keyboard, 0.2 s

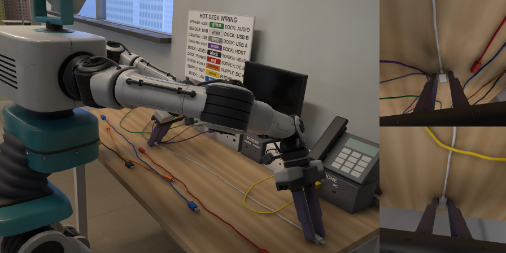R 334 507 706, 27 87 -42, 84 0 55, 26. L -101 507 1218, -39 87 31, -62 0 -78, 26. Base. Camera 1284, 2 34 94, 100 -6 0

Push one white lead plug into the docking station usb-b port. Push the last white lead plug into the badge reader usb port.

R> x26 L> x26
